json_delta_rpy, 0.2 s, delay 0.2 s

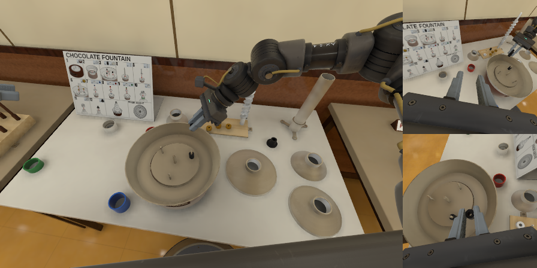R 505 -15 212, -5 66 -75, 100 9 1, 17. L 490 409 389, 54 -61 -57, -75 -66 0, 28. Base. Camera 125 -7 639, 62 -6 -78, -9 -100 0

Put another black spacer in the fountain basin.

{"right": {"position": {"x": -40.5, "y": 17.9, "z": -8.1}, "rotation": {"roll": 0.0, "pitch": -0.3, "yaw": 6.4}, "grip": 0.00}}
